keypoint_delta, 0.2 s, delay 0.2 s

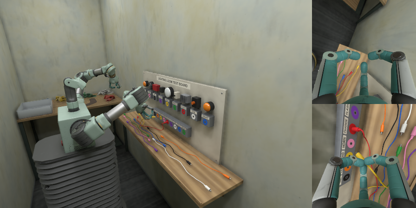R -53 510 1231, 67 74 6, -74 67 -6, 1, tips 0 -7 130, 9 3 133, -9 3 133. L -393 354 1634, 1 81 58, 1 -58 81, 21, tips 0 19 133, 16 -9 133, -16 -9 133. Base. Camera 640, -1 31 95, 100 4 0

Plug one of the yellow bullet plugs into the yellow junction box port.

R511520495487499553496494547t500503498i488496492m512495491 L500500500500497503500502496t500500500i500500500m500500500 B500500500
